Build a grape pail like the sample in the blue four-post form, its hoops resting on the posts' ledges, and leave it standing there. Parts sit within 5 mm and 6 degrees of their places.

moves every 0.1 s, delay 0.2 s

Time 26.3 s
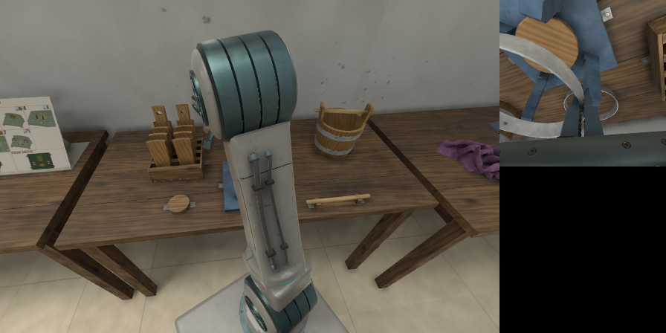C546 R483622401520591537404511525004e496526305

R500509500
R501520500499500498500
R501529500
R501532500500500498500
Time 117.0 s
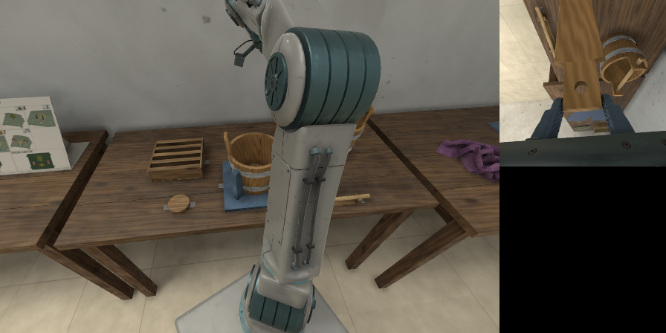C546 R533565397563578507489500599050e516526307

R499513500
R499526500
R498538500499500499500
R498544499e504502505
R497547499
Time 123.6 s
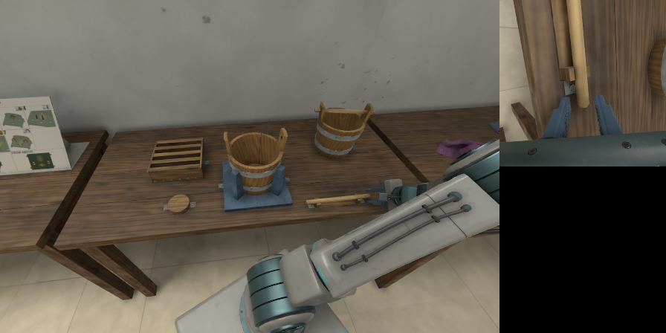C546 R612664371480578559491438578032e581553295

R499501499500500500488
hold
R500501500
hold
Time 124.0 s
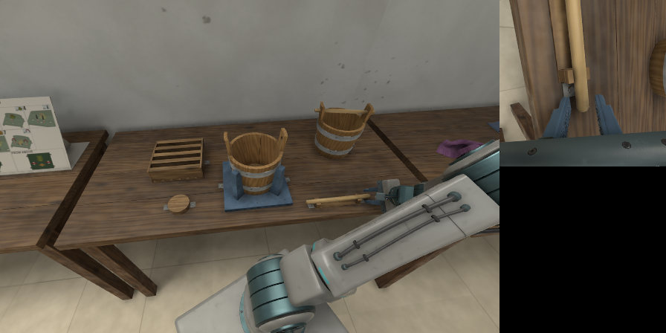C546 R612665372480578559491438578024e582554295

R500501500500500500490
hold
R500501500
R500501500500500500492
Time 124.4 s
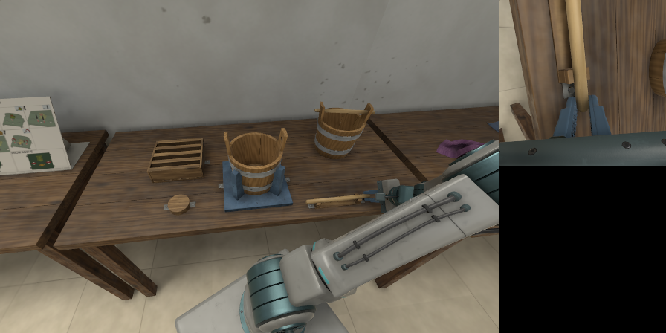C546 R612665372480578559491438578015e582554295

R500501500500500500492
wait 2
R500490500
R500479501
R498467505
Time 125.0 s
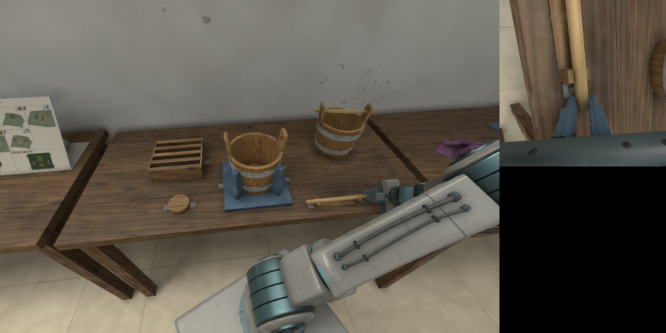C546 R612665372480578559491438578015e582554295

R496462510
R492460519
R489462527
R487464532
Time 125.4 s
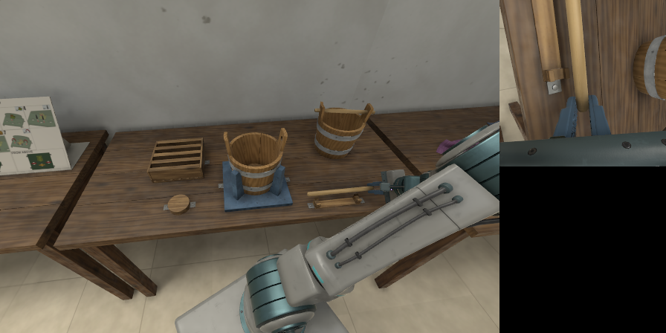C546 R611653374480578560491438578015e575547296

R488465533
R487465533
R487464534
R487464533
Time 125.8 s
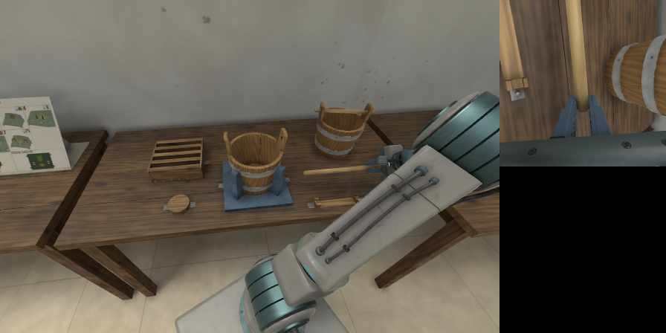C546 R607637386480578559491438578015e566541301

R488466531500500500500
R485472526
R481479519
R479488509
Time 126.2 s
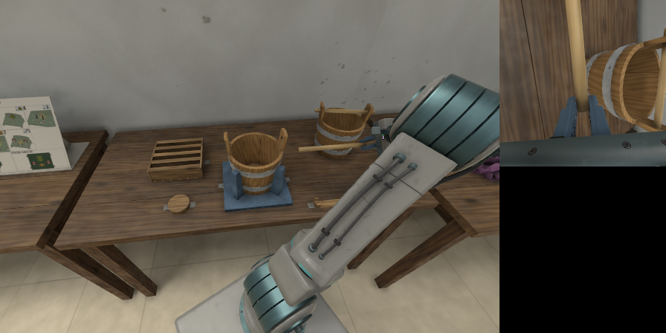C546 R602622400480578559491438578015e559538306

R481496502
R488501500
R496501500
hold
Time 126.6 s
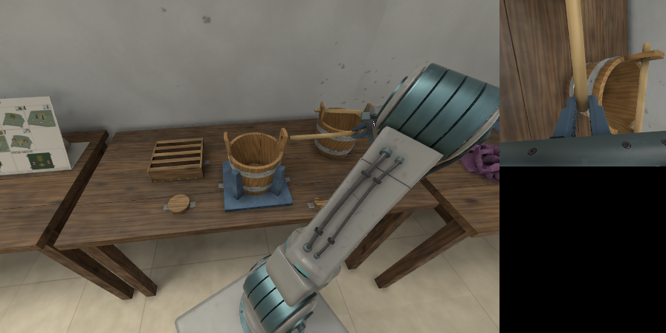C545 R594616405480578559491438578015e554536307

hold
R495501499
R490500498499500500500
R487500498
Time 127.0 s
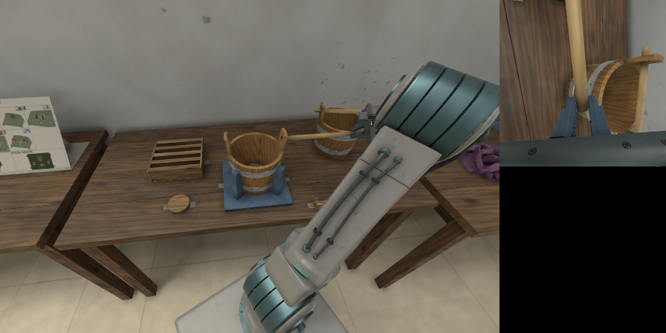C546 R593616405480578559491438578015e553535307

R485501498
R479501497
R471501496e486491490
R465500496
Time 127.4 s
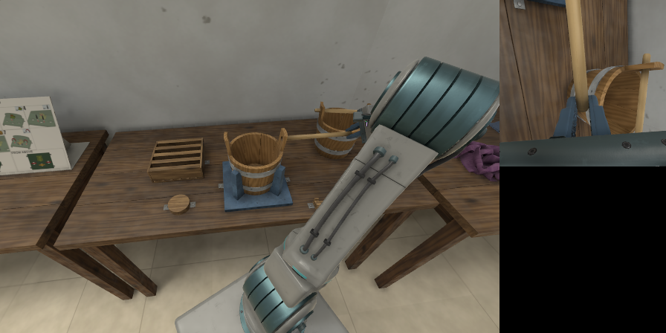C546 R588615404480578559491439579015e550534306

R463501495
R462501496
R462501495
R463501495
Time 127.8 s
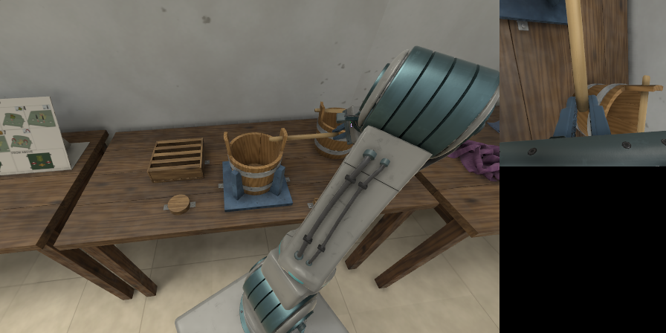C546 R575615403480578559491439579015e543530302

R463501495
R462501496
R464501496
R469501496
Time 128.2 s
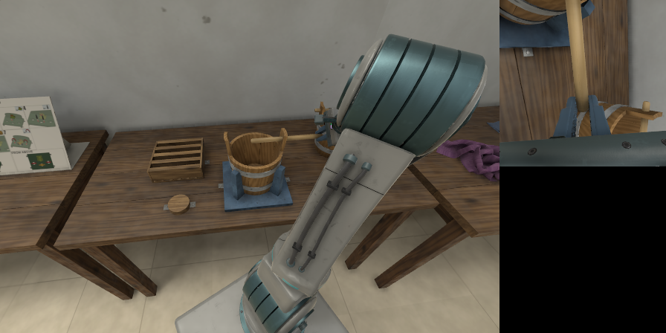C546 R559615401480578559491439579015e534526299

R475501497
R486501498
hold
hold
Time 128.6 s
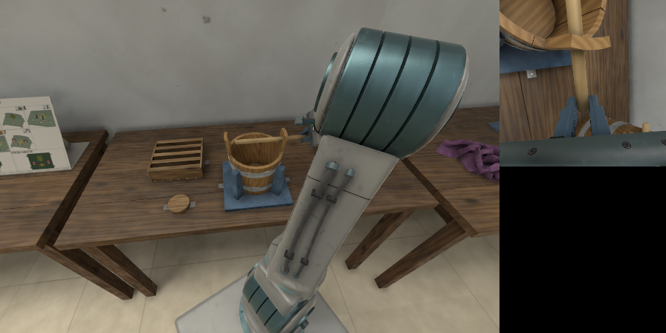C545 R546615400480578559491439579015e527524296

hold
hold
hold
R498500500
R495500500501500500500
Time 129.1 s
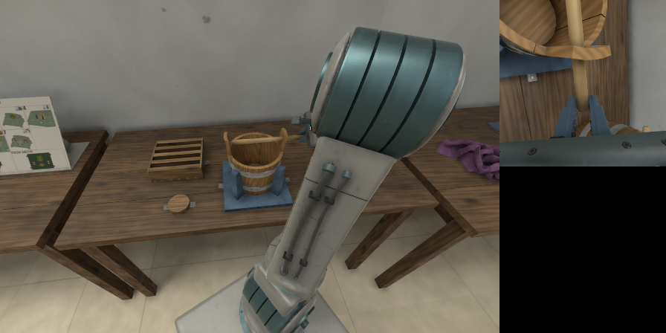C546 R544615400480578559491439579015e526524296

R493500499
R494501499
R494501499500500501500
R494501500
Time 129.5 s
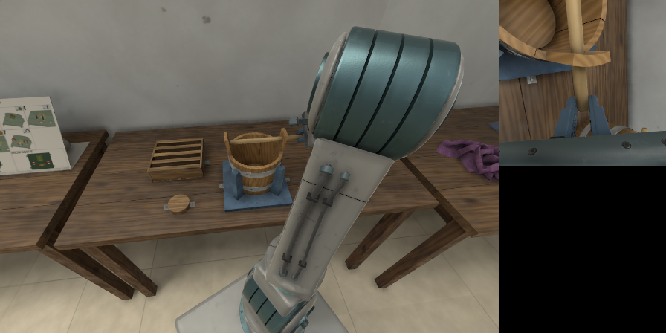C546 R543615400480578559491438578015e525524295

R494501500
R495501499
R495501499
R494501499
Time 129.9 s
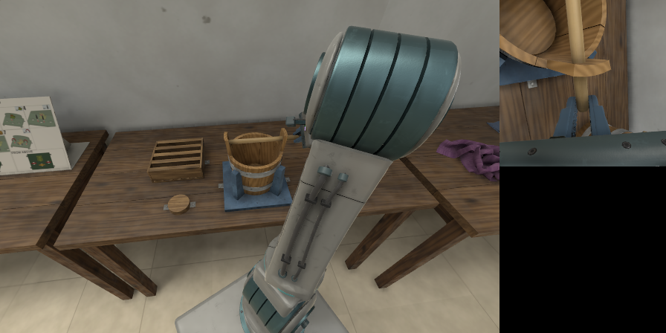C546 R540615400479578559492438578015e524523295

R493501499
R494501499
R494501499
R494501500
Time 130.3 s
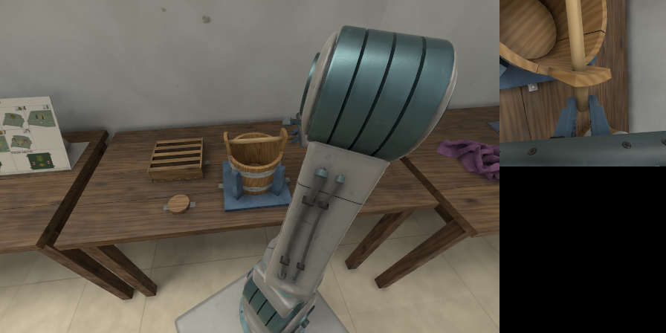C546 R538615399479578559492438578015e523523294

R494501500
R495500499
R495500499
R495501499
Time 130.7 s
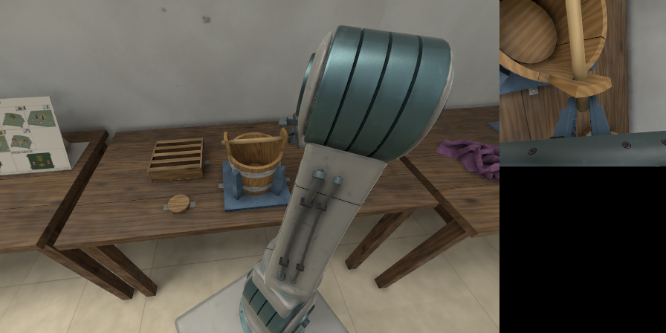C546 R535615399479578559492438578015e522523294

hold
R499501500
hold
R499501500
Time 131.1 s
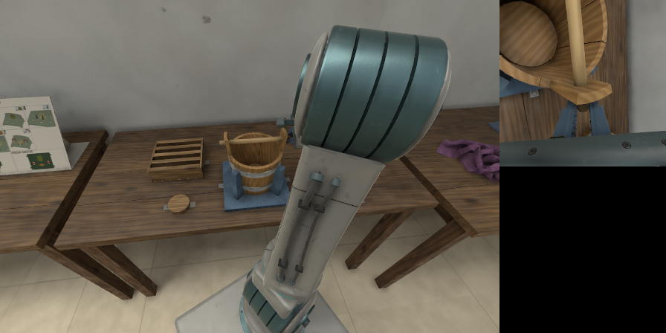C546 R534615399479578559492438578015e521523293

hold
hold
R500501500500500500515
hold
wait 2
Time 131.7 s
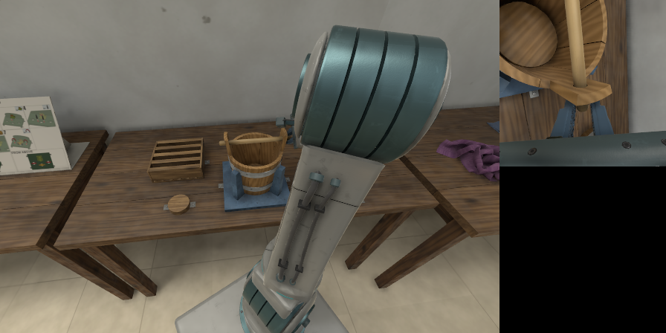C546 R533615399479578559492438578030e521523293

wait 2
R509496497
R519490493
R530485491
R537483491
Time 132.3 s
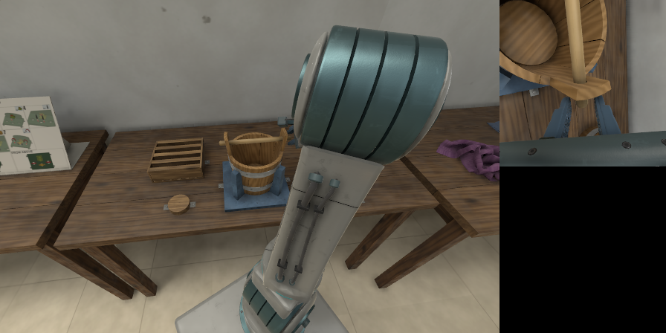C546 R536614398479578559492438578030e521523292

R544483491
R548483491
R547484491
R543486493
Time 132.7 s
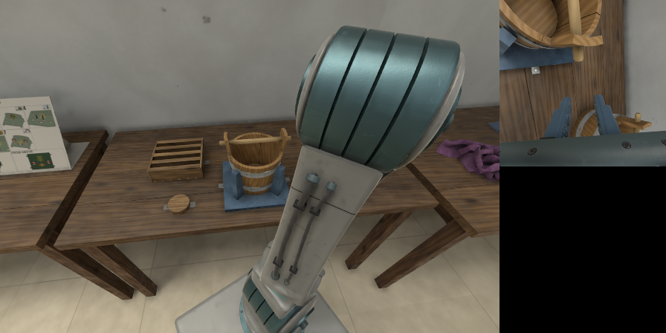C545 R552606394479578560492438578030e522522291

R533489494
R523493496
R511497498
hold
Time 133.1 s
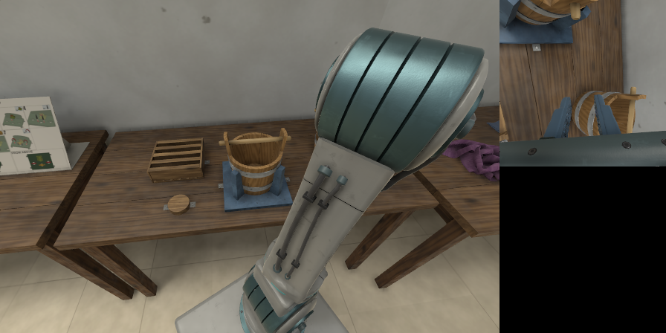C546 R568600390479578559492438578030e527523292

hold
R500501500
hold
hold
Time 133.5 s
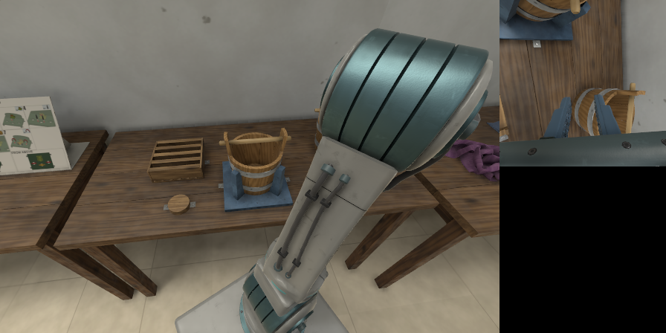C546 R570600390479578559492438578030e528524292

hold
hold
hold
hold
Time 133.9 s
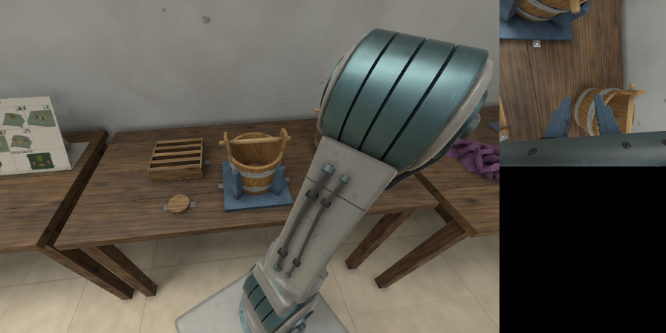C546 R570600390480578559492438578030e528524292

hold
hold
hold
hold
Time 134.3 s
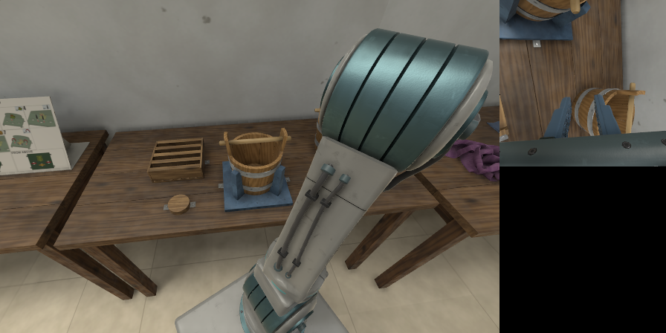C546 R570600390480578559492438578030e528524292

done
